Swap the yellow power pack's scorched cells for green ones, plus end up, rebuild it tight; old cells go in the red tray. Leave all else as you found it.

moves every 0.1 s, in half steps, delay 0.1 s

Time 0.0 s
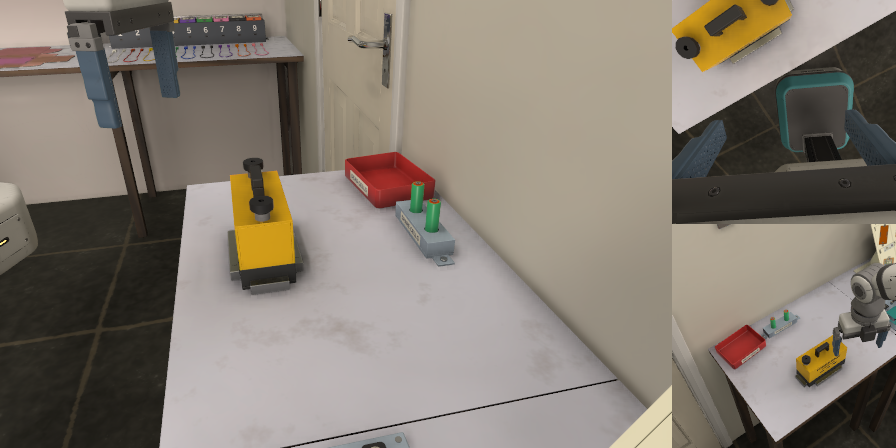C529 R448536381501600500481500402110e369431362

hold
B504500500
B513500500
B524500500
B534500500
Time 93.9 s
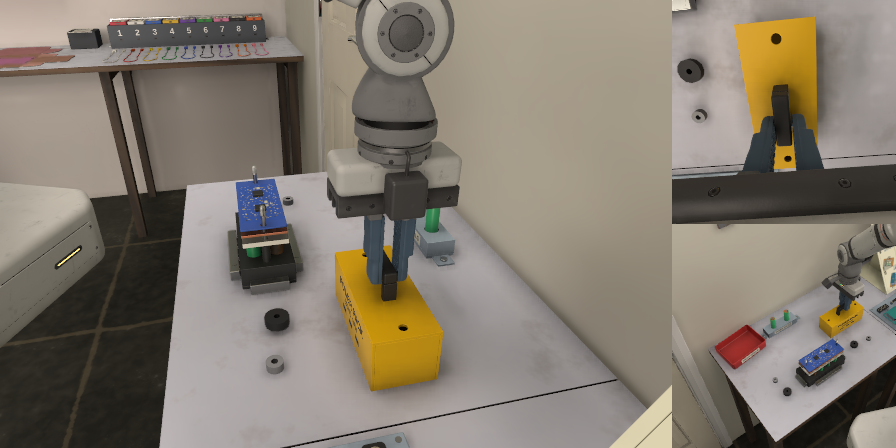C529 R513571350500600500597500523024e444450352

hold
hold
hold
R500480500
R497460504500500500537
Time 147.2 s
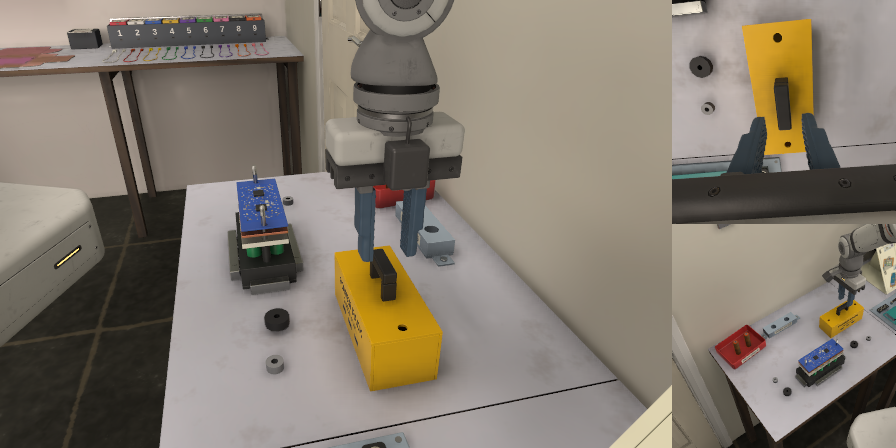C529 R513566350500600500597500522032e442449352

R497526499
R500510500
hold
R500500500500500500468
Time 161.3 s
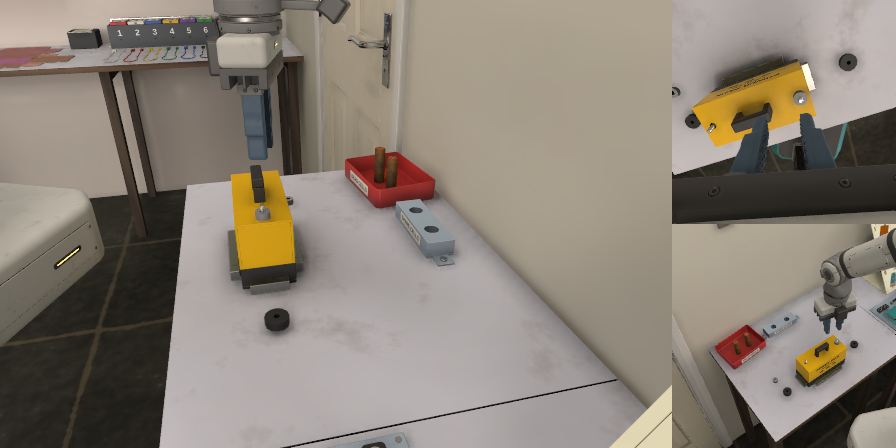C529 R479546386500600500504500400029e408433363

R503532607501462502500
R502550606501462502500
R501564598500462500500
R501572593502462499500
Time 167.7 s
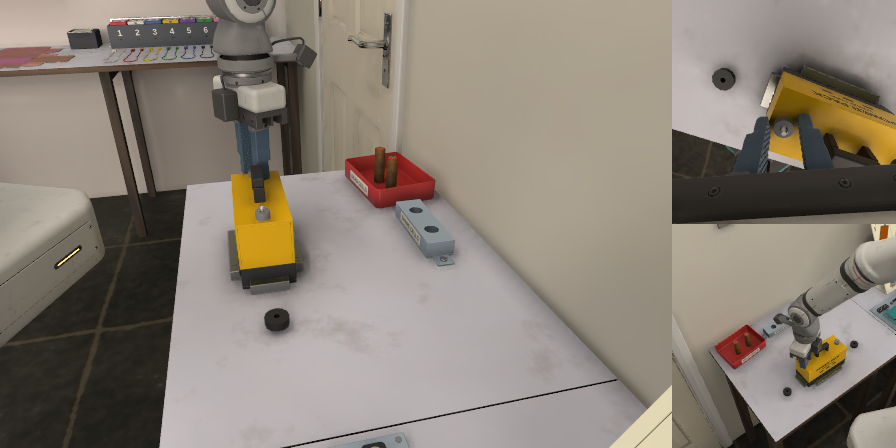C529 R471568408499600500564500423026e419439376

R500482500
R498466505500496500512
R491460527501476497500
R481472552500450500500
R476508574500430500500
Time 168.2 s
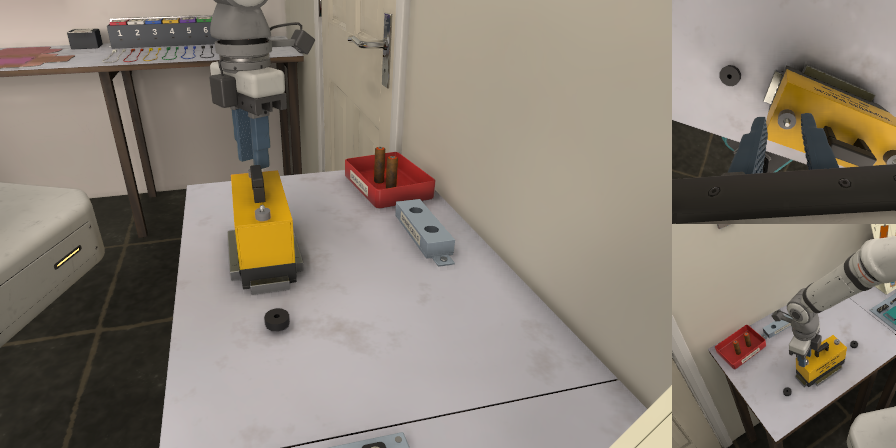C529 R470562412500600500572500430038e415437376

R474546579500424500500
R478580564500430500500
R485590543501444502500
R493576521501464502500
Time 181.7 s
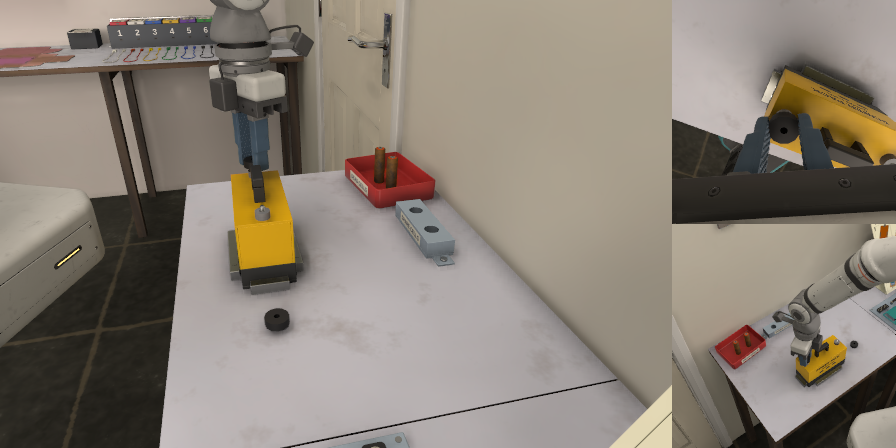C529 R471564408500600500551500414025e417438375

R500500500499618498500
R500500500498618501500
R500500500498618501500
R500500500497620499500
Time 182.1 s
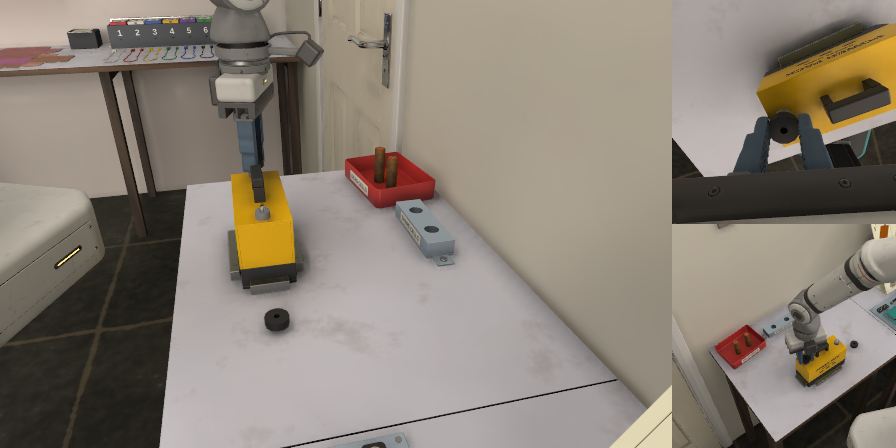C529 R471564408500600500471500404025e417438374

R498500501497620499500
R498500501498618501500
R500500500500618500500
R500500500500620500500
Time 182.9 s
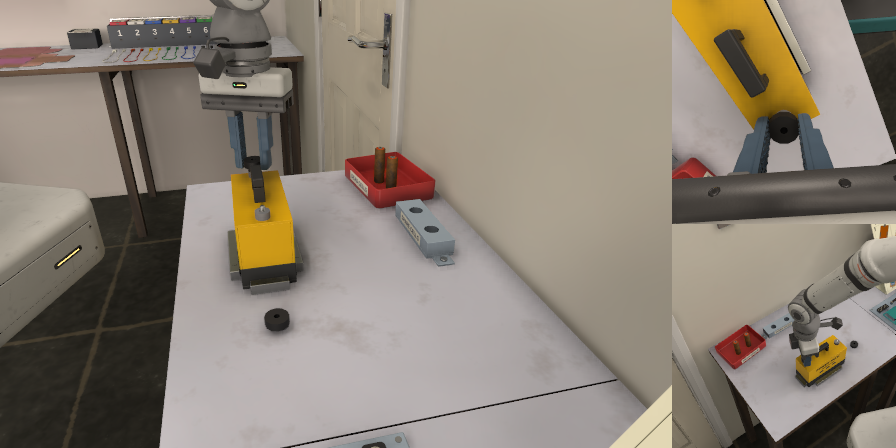C529 R471564408500600500407500537025e417438375

R500500500500578500510
R500500500500546500508
hold
hold
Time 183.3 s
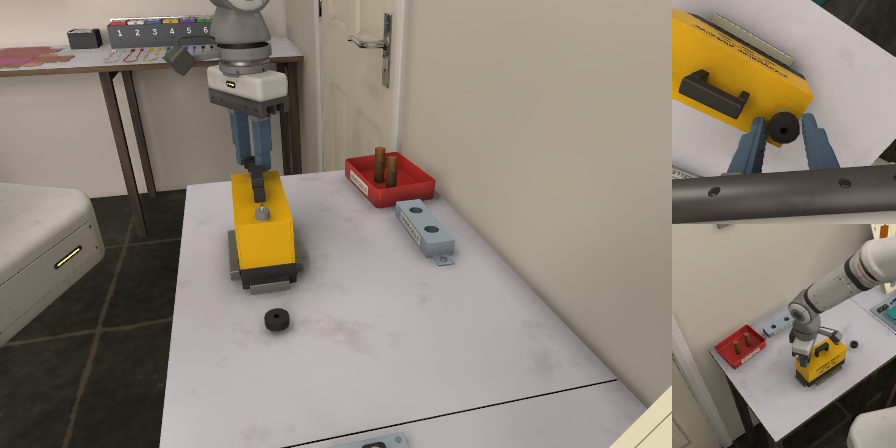C529 R471564408500600500427500569034e417438375

hold
hold
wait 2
R500498500500472500500
R500500500500442500500
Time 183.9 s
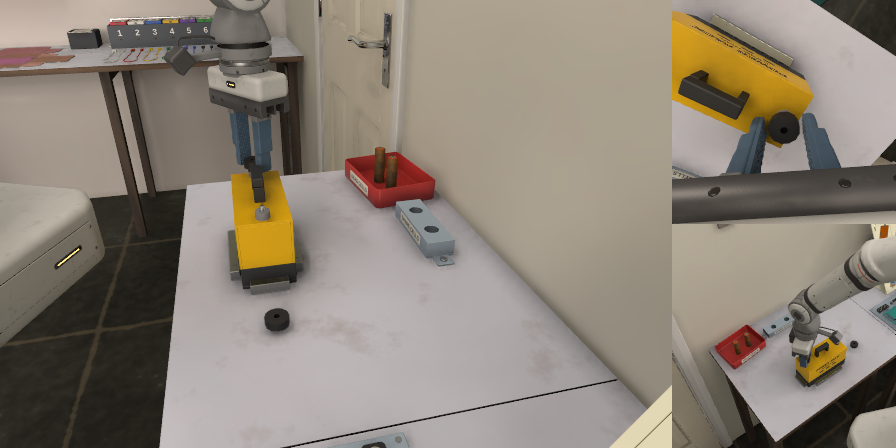C529 R471564408500600500423500564033e417438375

R500500500500412500500
R498500501500394500500
R498498501500384500500
R500500500501382502500
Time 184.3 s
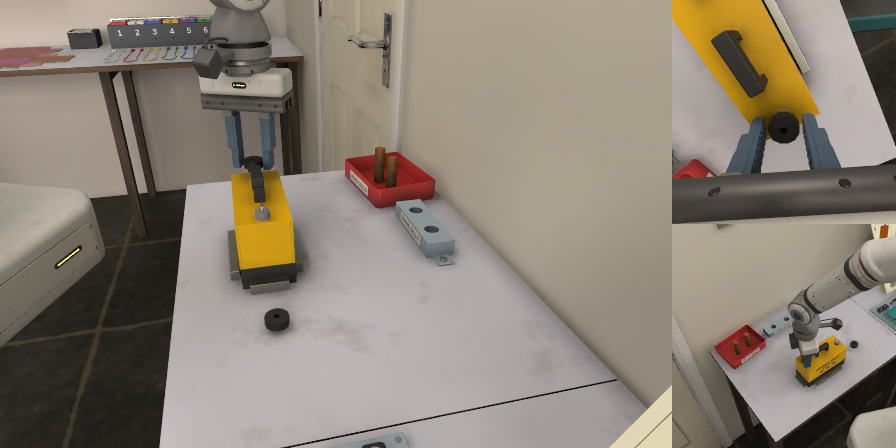C529 R471564408500600500400500500033e417438375

R500500500501382502500
R500500500501382502500
R500498500502380499500
R500500500502380499500
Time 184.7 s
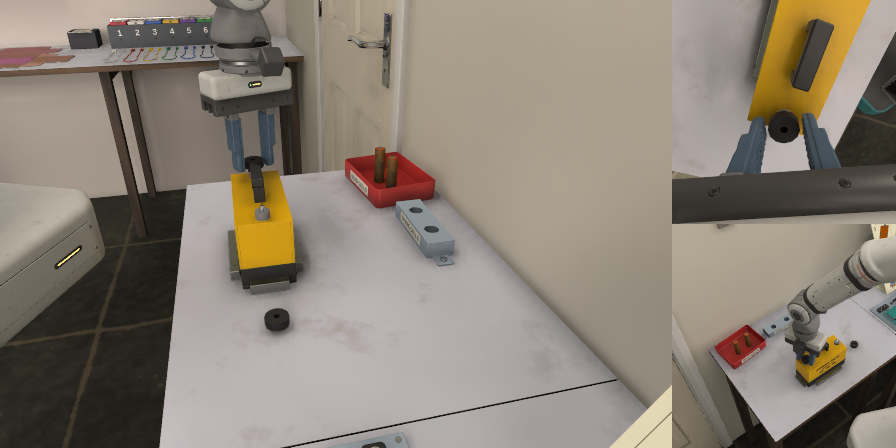C529 R471564408500600500433500426033e417438375

R500500500500382500500
R500500500501382502500
R500500500501382502500
R500500500500382500500
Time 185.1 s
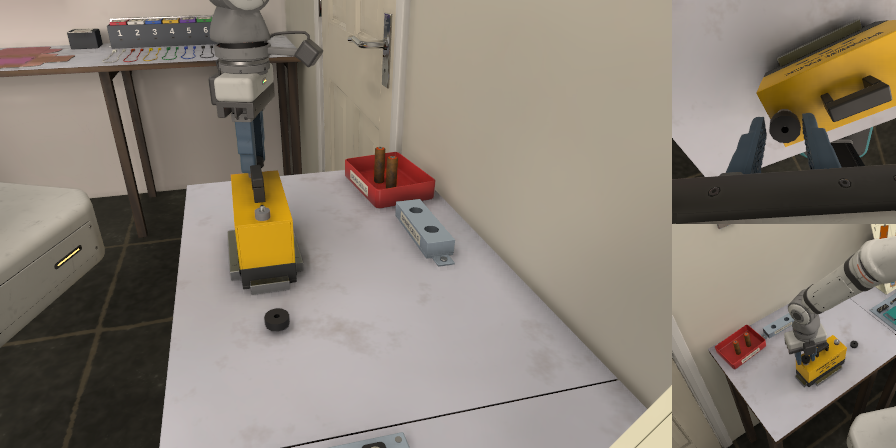C529 R471564408500600500510500401033e417438375

R500500500500382500500
R500498500500382500500
R500500500501382502500
R500500500501380502500
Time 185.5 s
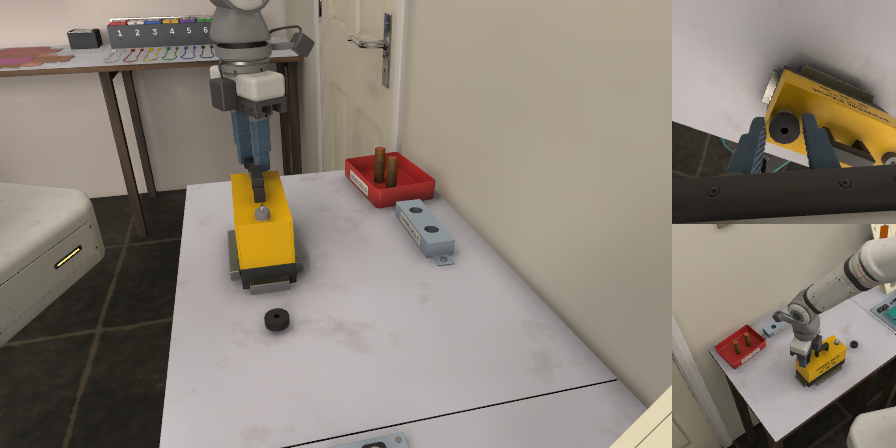C529 R471564408500600500580500440033e417438375

R500500500500380500500
R500500500502382499500
R500500500502382499500
R500500500501382502500
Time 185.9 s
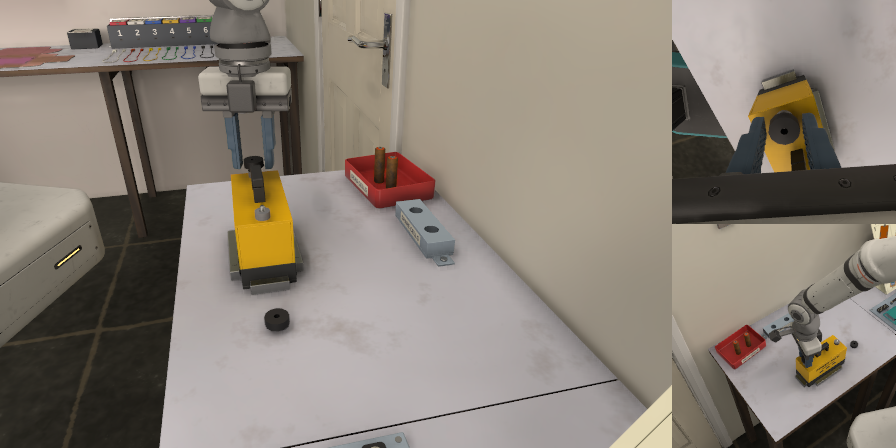C529 R471564408500600500598500519033e417438375

R500498500500382500500
R500498500500382500500
R499500498500380500500
R500500500501384502500
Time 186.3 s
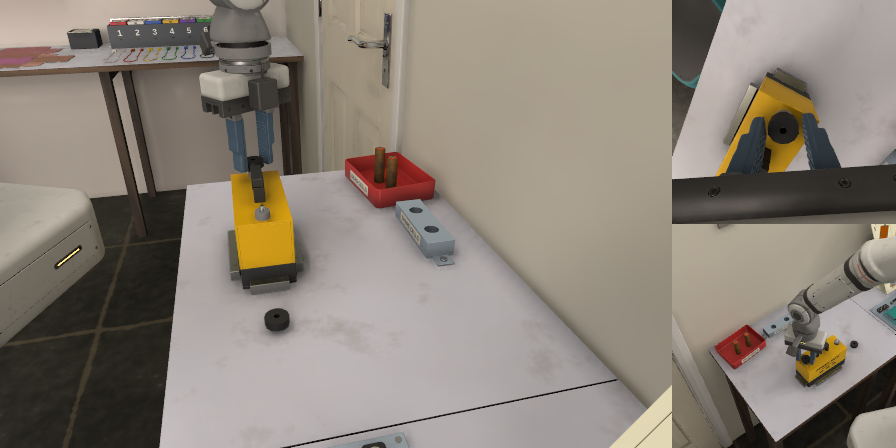C529 R471564408500600500552500586033e417438375

R500500500501400502500
R500500500502422499500
R500500500502454499500
hold
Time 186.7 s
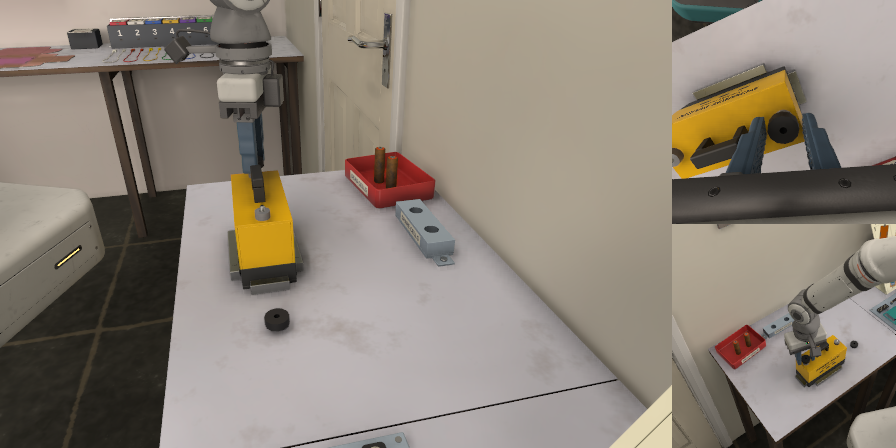C529 R471564408500600500498500600033e417438375

hold
R499500498500500500467
hold
hold
hold
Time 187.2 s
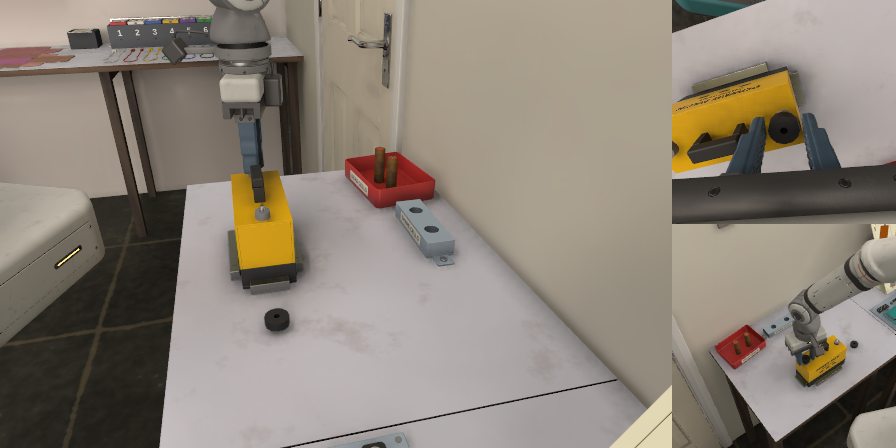C529 R471564408500600500496500600027e417438374

hold
hold
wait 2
R500500500498528501500
R500500500498560501500
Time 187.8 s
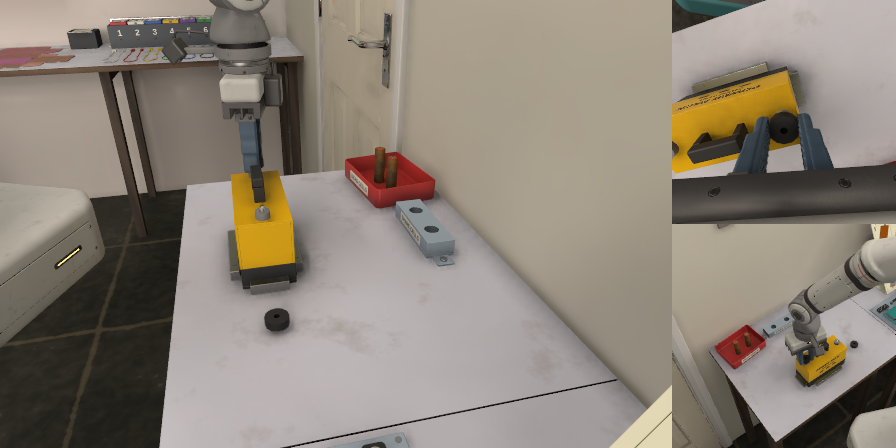C529 R471564408500600500498500600026e417438375

R500500500500590500500
R500500500499606498500
R500500500497616499500
R500500500498618501500
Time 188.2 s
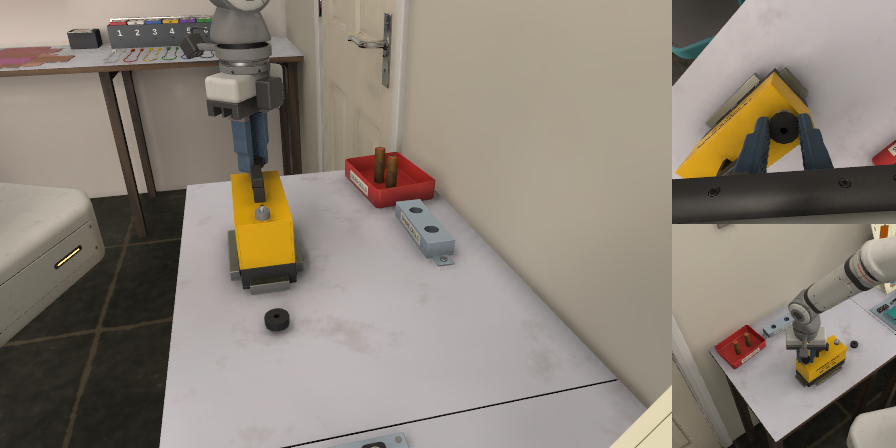C529 R471564408500600500558500581025e417438375

R500500500500618500500
R500500500500618500500
R500500500498620501500
R500500500498620501500
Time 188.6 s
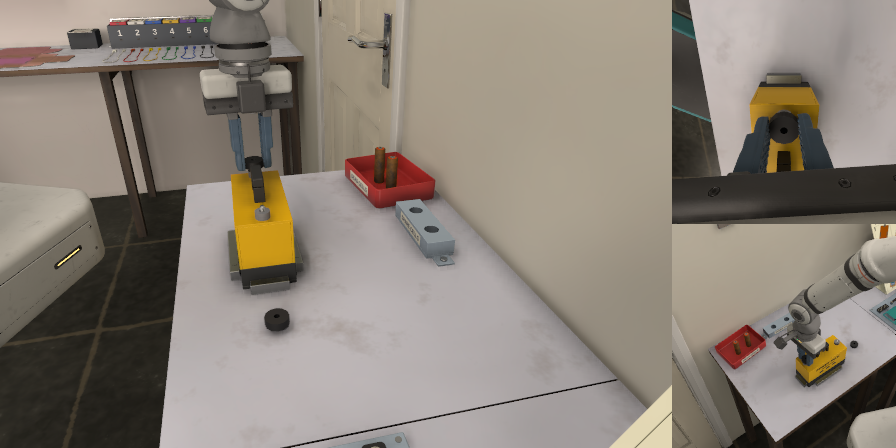C529 R471564408500600500599500512025e417438375

R500500500498618501500
R500500500499618498500
R500500500499618498500
R500500500497618499500
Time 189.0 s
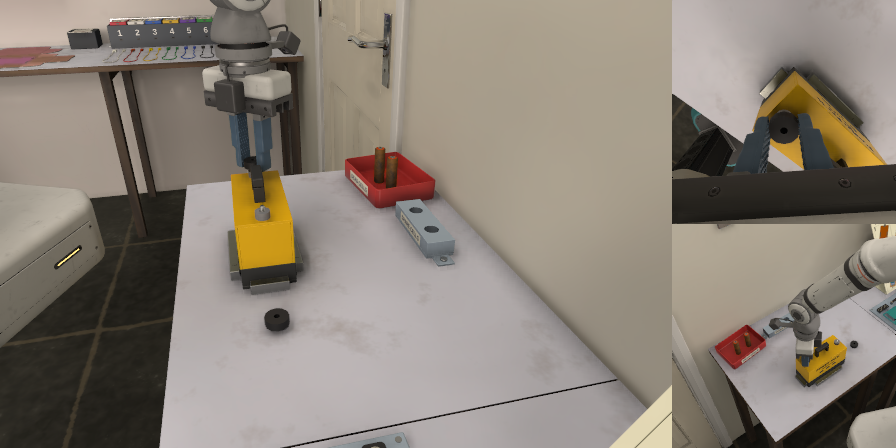C529 R471564408500600500575500434025e417438375

R500500500498618501500
R500500500497620499500
R500500500497620499500
R500500500498618501500
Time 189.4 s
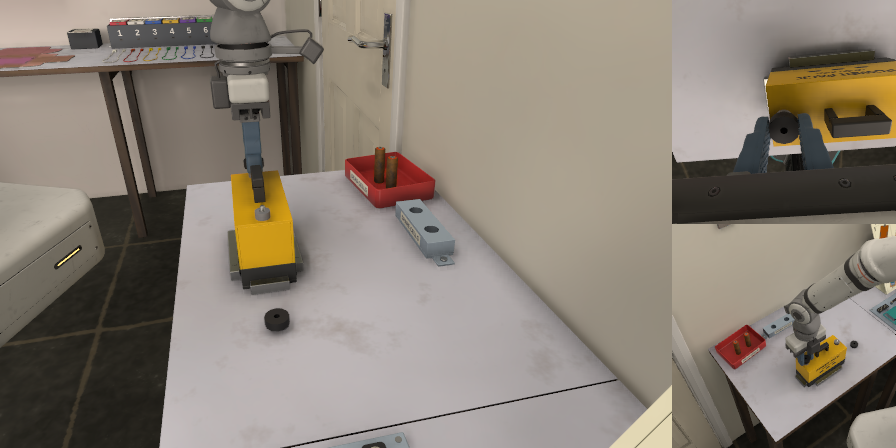C529 R471564408500600500502500400025e417438375

R500500500498618501500
R498500501498618501500
R498500501498620501500
R498500501498620501500
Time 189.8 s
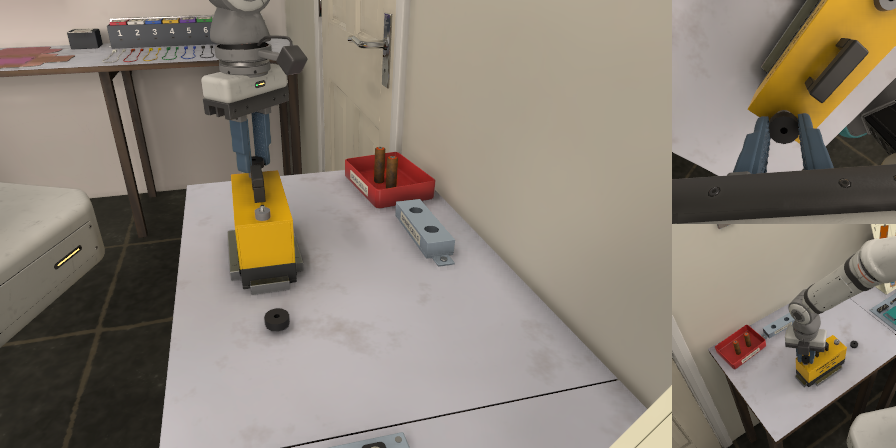C529 R471564408500600501427500431025e417438375

R500500500498618501500
R500500500498618501500
R500500500498618501500
R500500500498616501500
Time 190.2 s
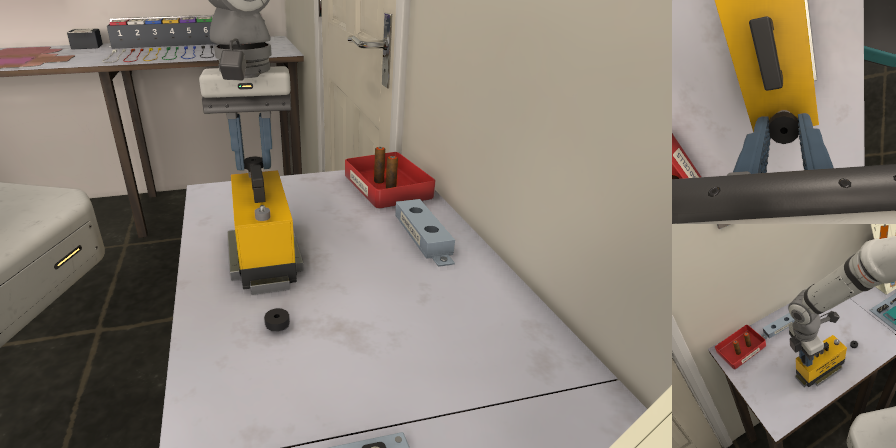C529 R471564408500600500400500508025e417438375

R500500500500600500500
R500500500500580500510
R500500500500546500508
hold
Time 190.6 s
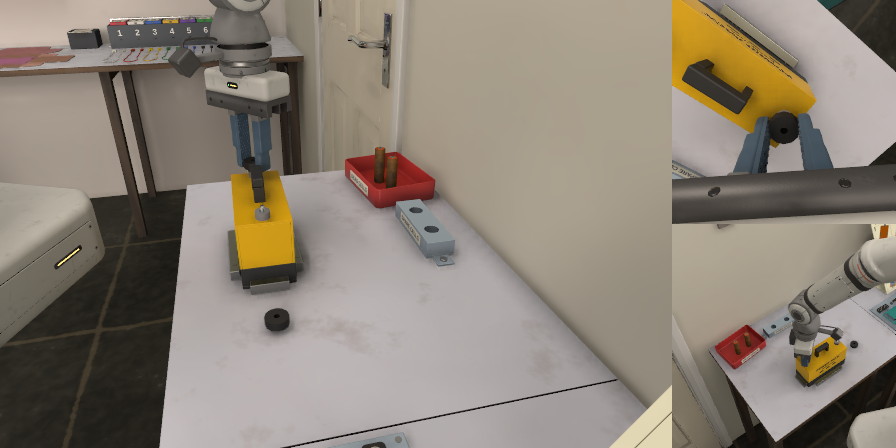C529 R471565408500600500425500566033e417438375

hold
hold
hold
R500500500500472500500
R498500501500442500500
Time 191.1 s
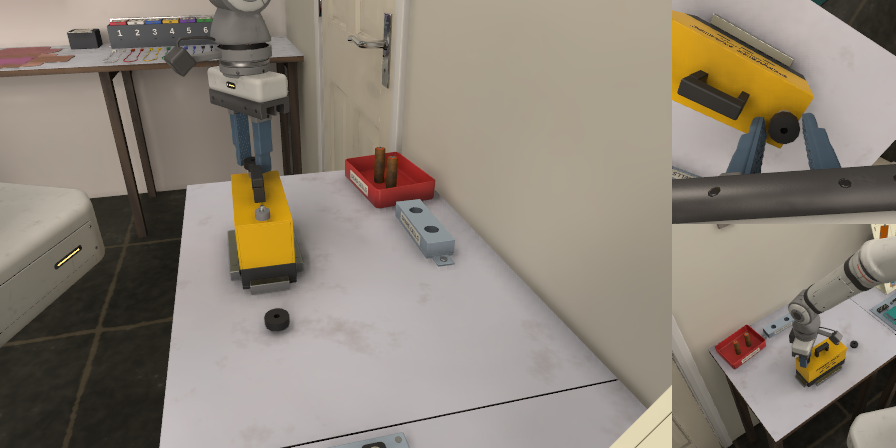C529 R471565408500600500426500567033e417438375

R498500501500412500500
R500498500500394500500
R500498500500384500500
R500500500501382502500
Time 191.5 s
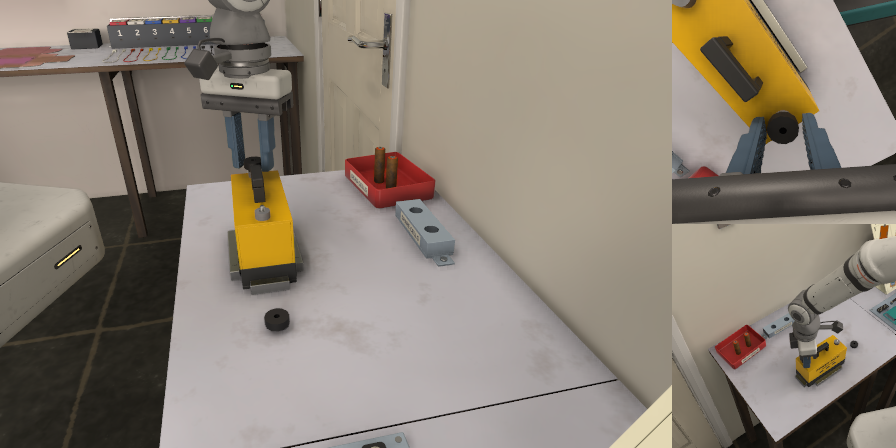C529 R471564408500600500400500510033e417438375

R500500500501382502500
R502500499501382502500
R500500500502382499500
R500500500502382499500
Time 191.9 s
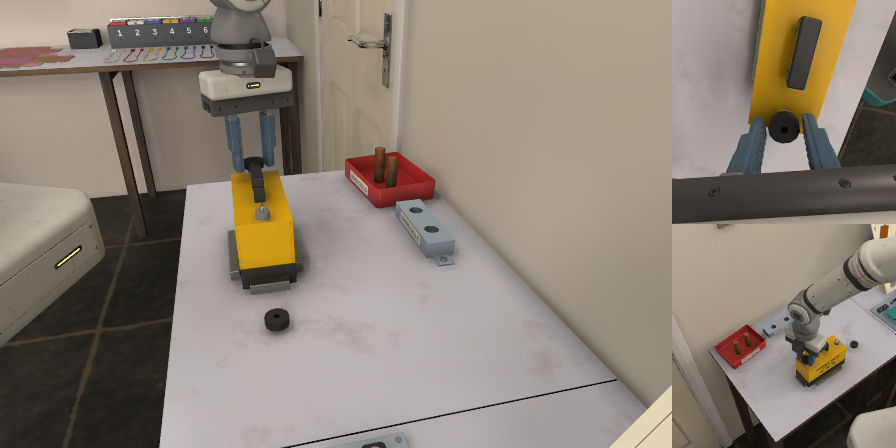C529 R471564408500600500426500433033e417438375

R500500500500380500500
R500500500501380502500
R500500500501382502500
R500498500500382500500
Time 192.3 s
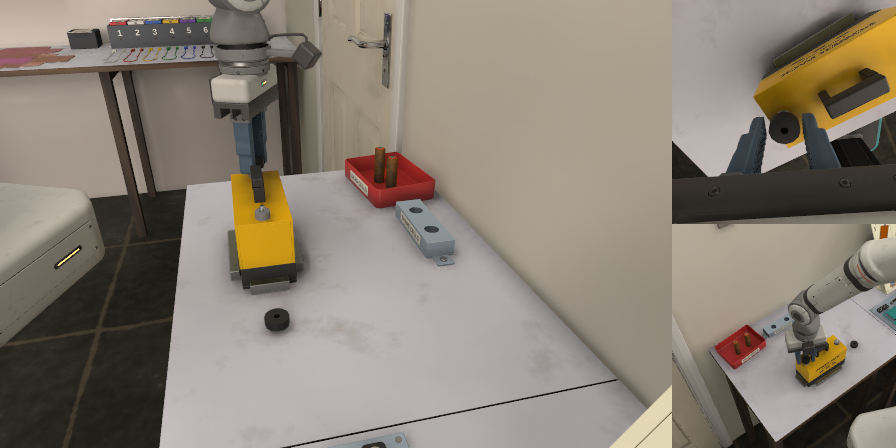C529 R471565408500600500500500400033e417438375

R500498500500382500500
R498500501500382500500
R500500500501382502500
R500500500501380502500
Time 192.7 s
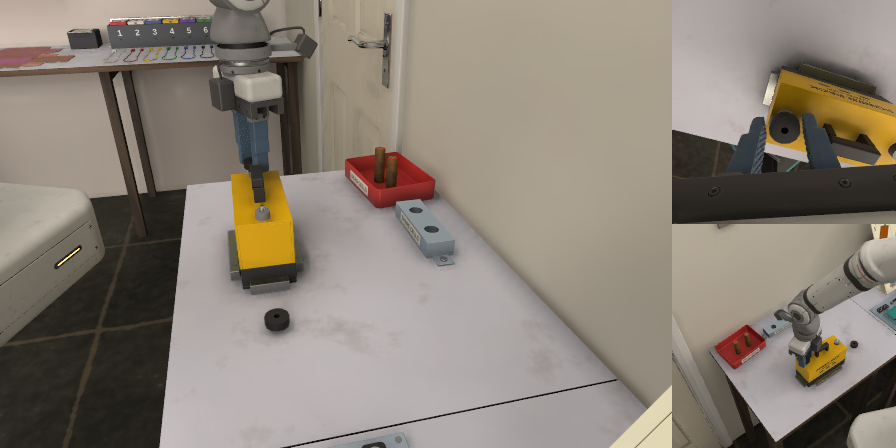C529 R471565408500600500574500432033e417438375

R500500500500380500500
R500500500502382499500
R500500500502382499500
R499500498501382502500
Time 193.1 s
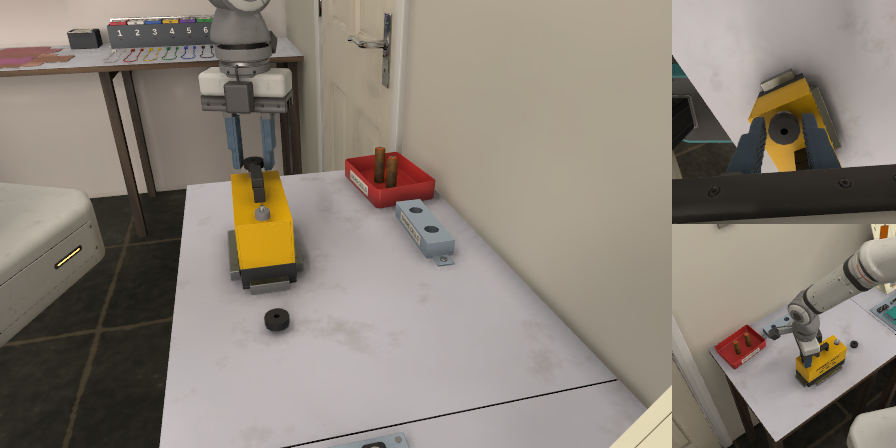C529 R471564408500600500600500509033e417438375

R499500498500382500500
R500500500500382500500
R500498500500382500500
R500498500501384502500
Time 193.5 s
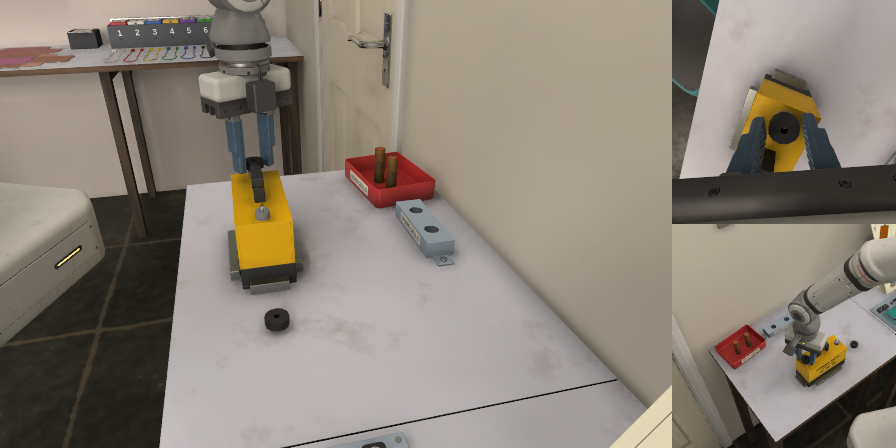C529 R471565408500600500560500580033e417438375

R500500500501400502500
R500500500502422499500
R500500500502454499500
R500500500500482500500
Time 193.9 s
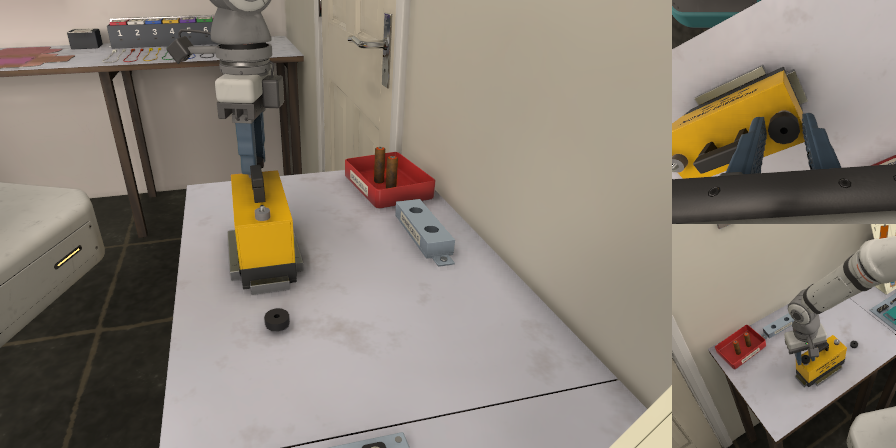C529 R471565408500600500500500600033e417438375

R500500500
R500500500500500500467
hold
hold
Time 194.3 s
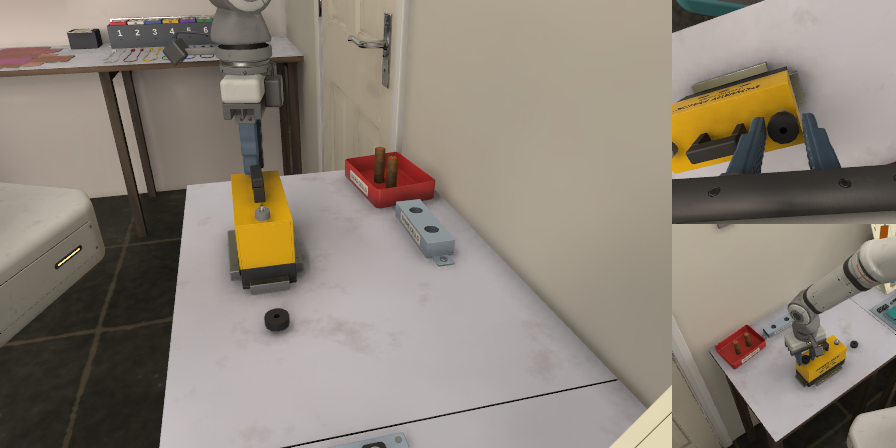C529 R471565408500600500497500600033e417438375

hold
hold
hold
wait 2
R500500500500528500500
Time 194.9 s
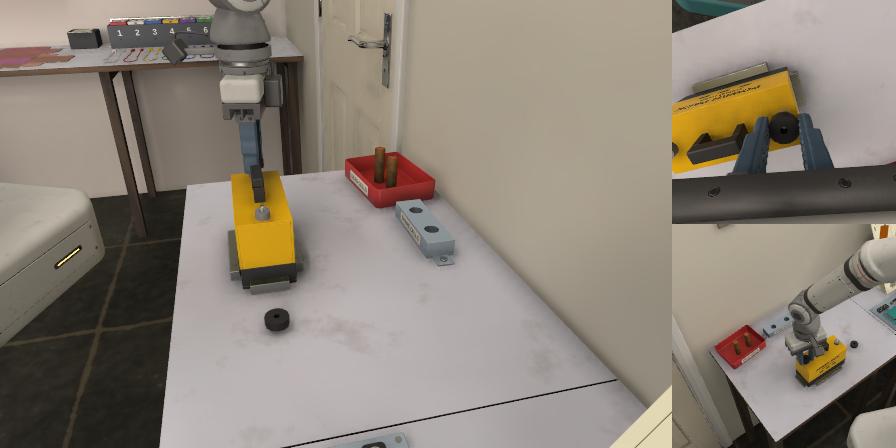C529 R471565408500600500497500600026e417438375

R500500500500560500500
R500500500500590500500
R500500500498606501500
R500500500497616499500
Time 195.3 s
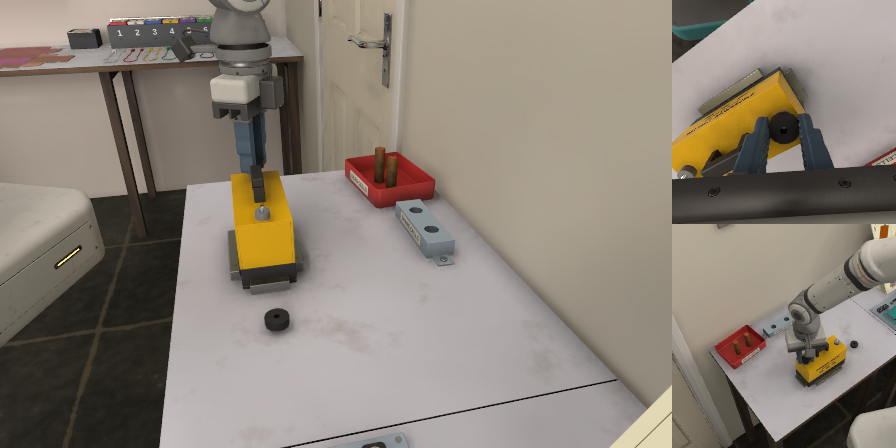C529 R471565408500600500541500591026e417438375

R500500500497618499500
R500500500498618501500
R500500500500618500500
R500500500500618500500
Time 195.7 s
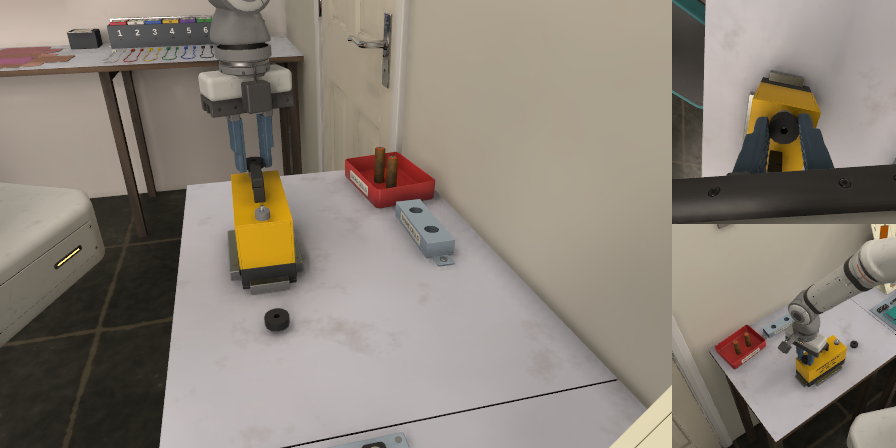C529 R471565408500600500595500532026e417438375

R500500500500618500500
R500500500500620500500
R500500500498620501500
R500500500498618501500
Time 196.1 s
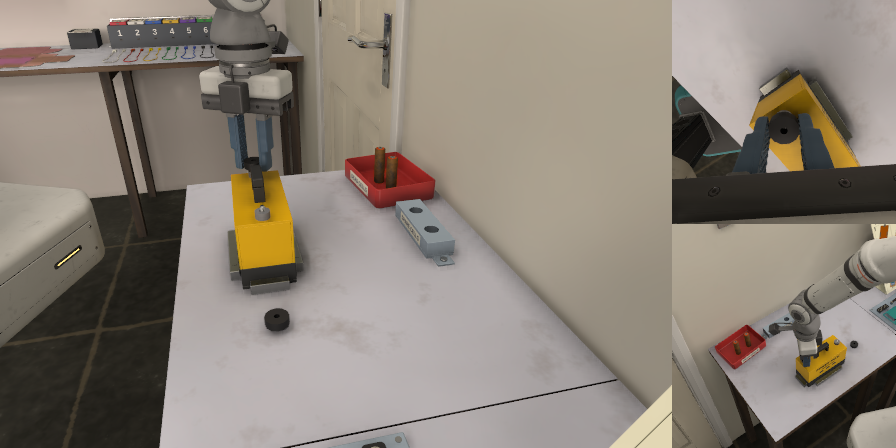C529 R471565408500600500587500451026e417438375

R500500500497618499500
R500500500499618498500
R498500501499618498500
R498500501498620501500
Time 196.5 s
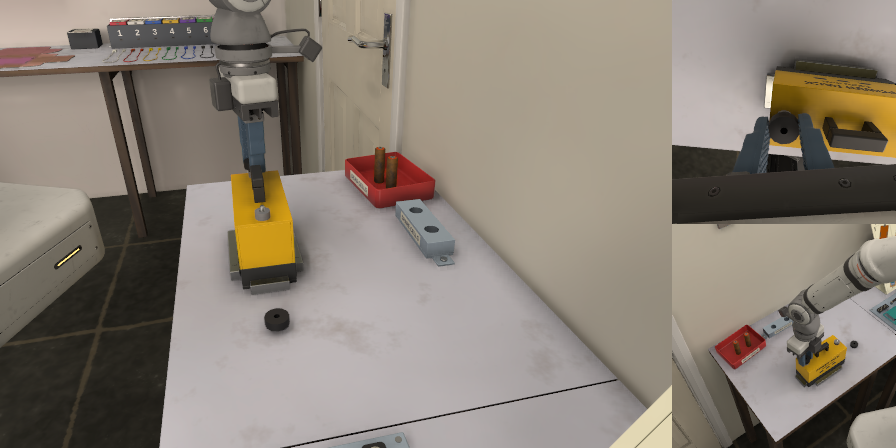C529 R471565408500600500523500403026e417438375

R498500501498620501500
R498500501498618501500
R498500501498618501500
R498500501498618501500
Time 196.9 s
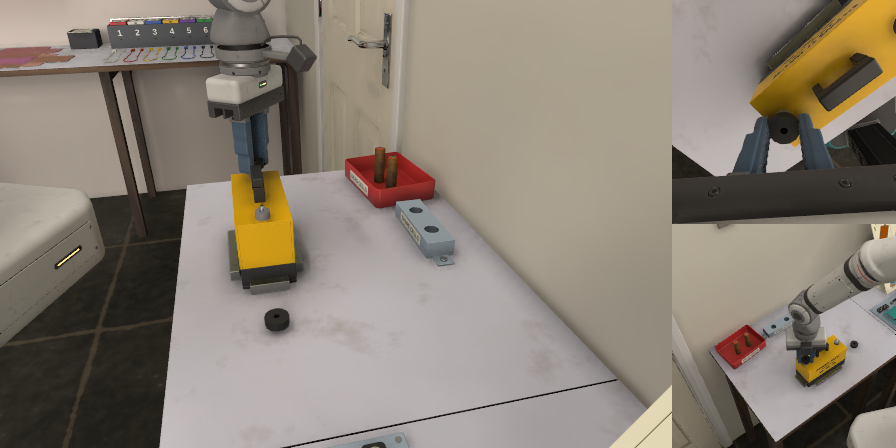C529 R471565408500600500443500418026e417438375

R498500501498620501500
R498500501500620500500
R498500501500618500500
R500500500500618500500
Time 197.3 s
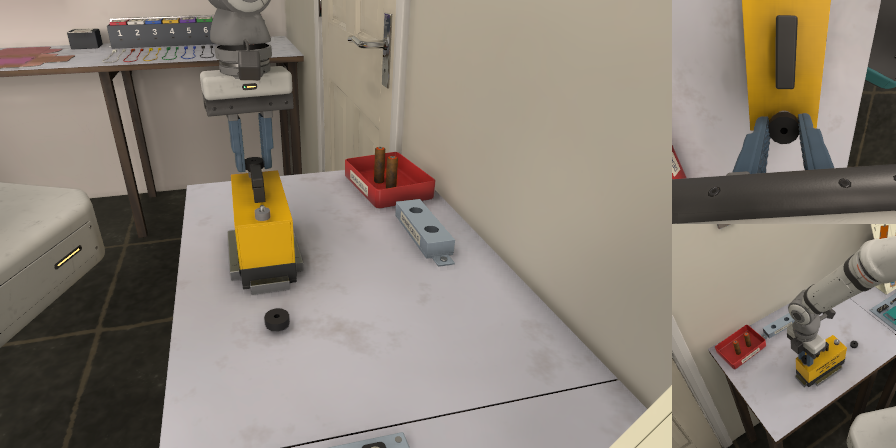C529 R471565408500600500400500497026e417438375

R500500500498616501500
R500500500498600501500
R500500500497578499510
R500500500499546498507
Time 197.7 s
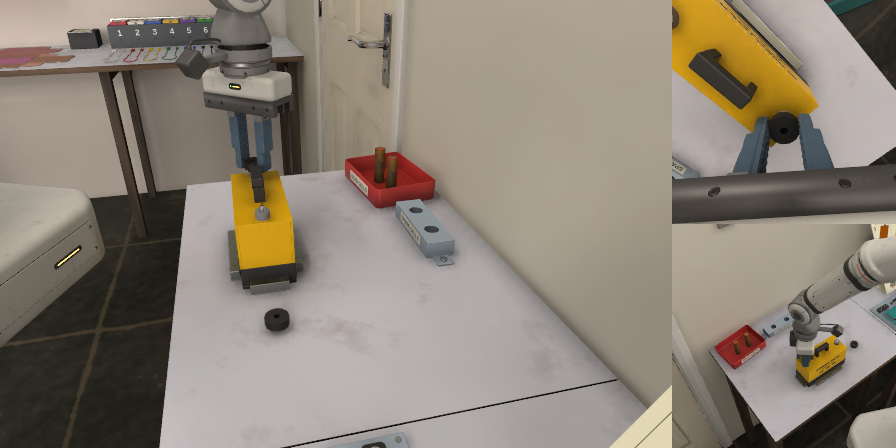C529 R471565408499600500418499558026e417438375

hold
hold
R500500500500500500500
hold
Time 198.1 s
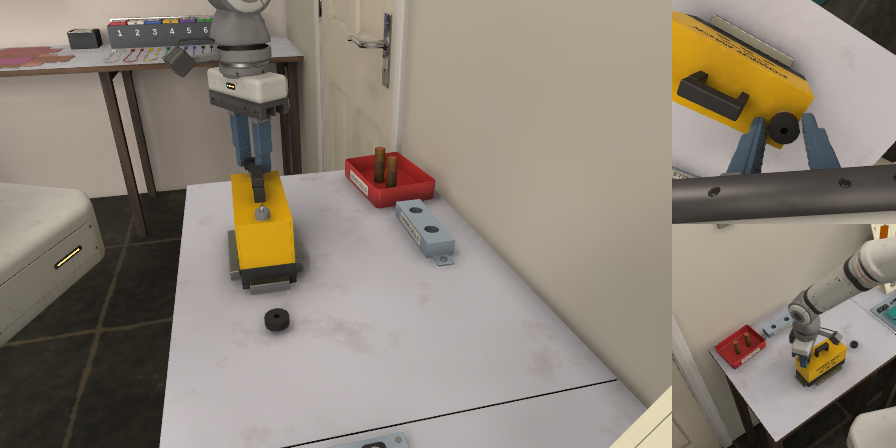C529 R471565408500600500427500569033e417438375

hold
R500500500500472500500
R500500500500442500500
R500498500500412500500
R500498500501394502500
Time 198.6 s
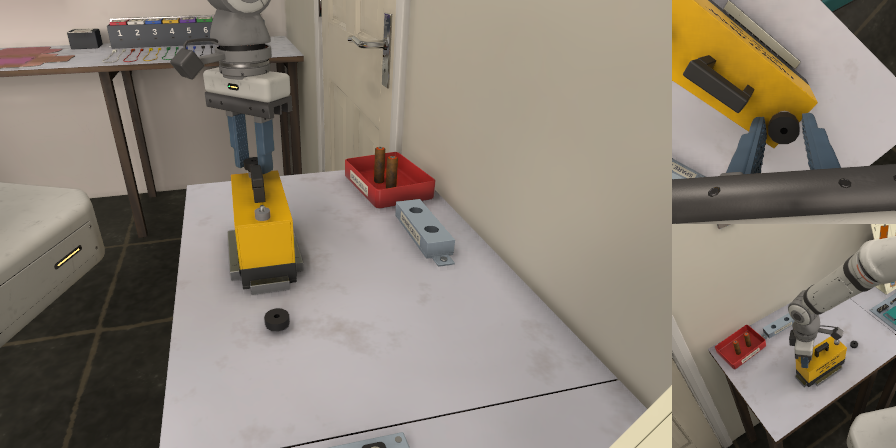C529 R471565408500600500408500539033e417438375

R500500500501384502500
R500500500501380502500
R498500501500380500500
R498498501502382499500
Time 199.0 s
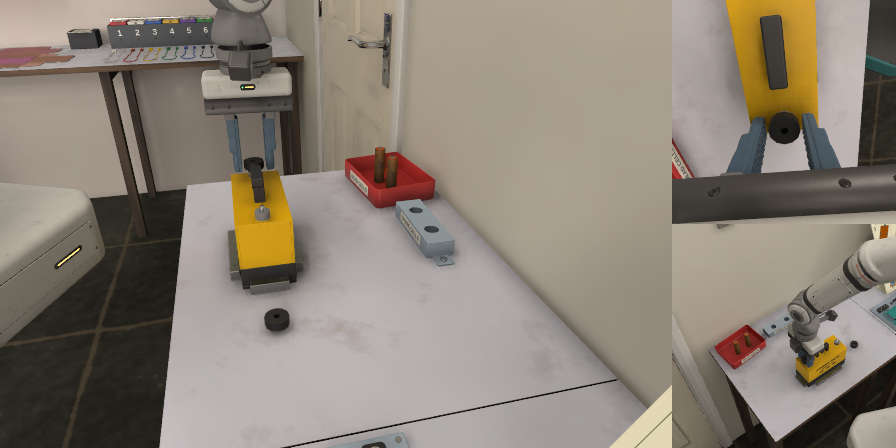C529 R471565408500600500409500459033e417438375

R500500500503382501500
R502500499501382502500
R500500500500382500500
R498498501500382500500
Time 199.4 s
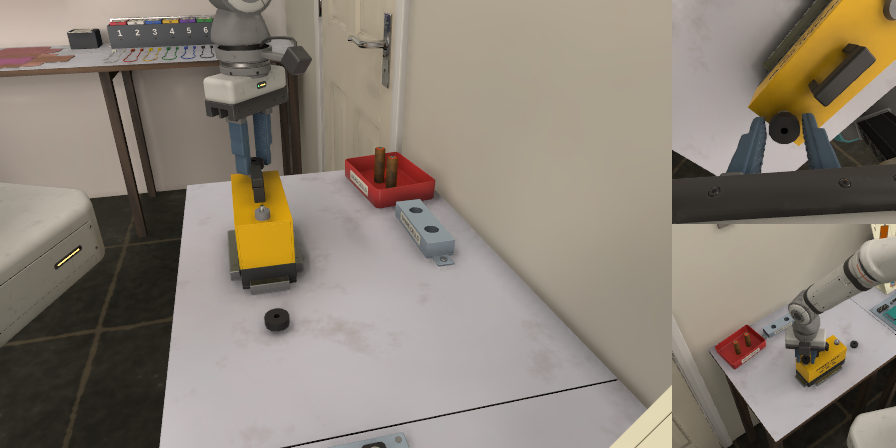C529 R471565408500600500479500402033e417438375

R500498500500380500500
R502500499501380502500
R500500500501382502500
R500500500500382500500
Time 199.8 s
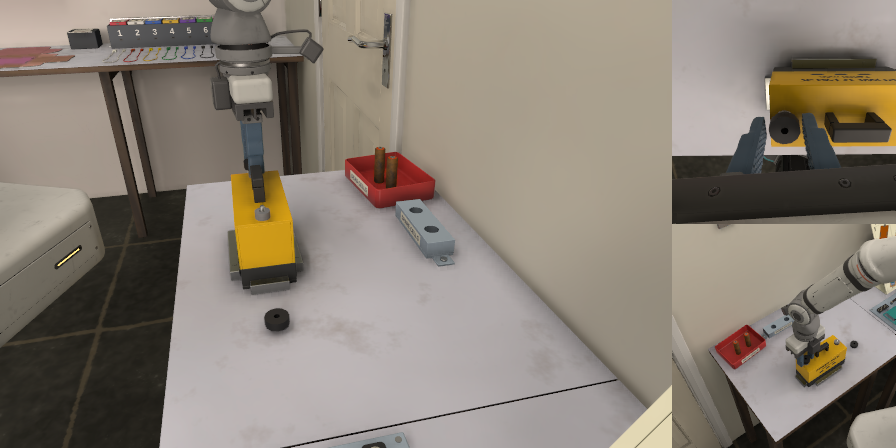C529 R471565408500600500549500413033e417438375

R500498500502382499500
R500500500500382500500
R499500498501382502500
R498500501501380502500
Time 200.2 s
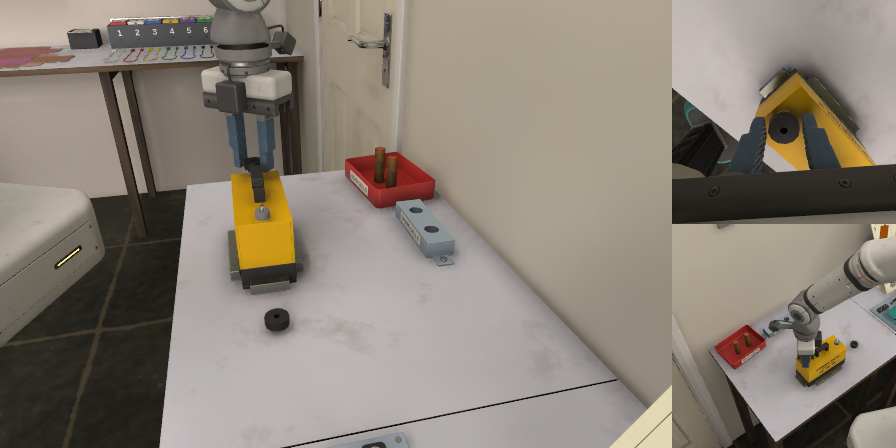C529 R471565408500600500598500478033e417438375

R500498500500382500500
R500498500502382499500
R500500500502382499500
R500500500500382500500
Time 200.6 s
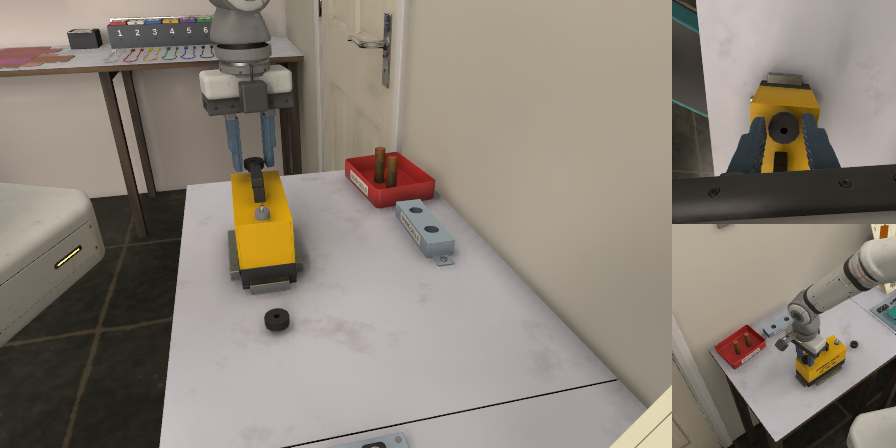C529 R471565408500600500582500557033e417438375

R500500500500380500500
R500500500501384502500
R499500498501400502500
R500500500500422500500
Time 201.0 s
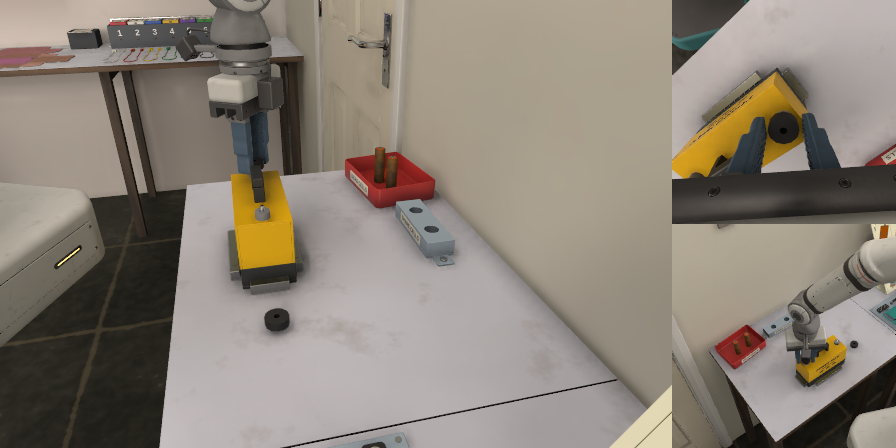C529 R471565408499600500517500599033e417438375

R500498500500454500500
hold
hold
R500500500500500500467
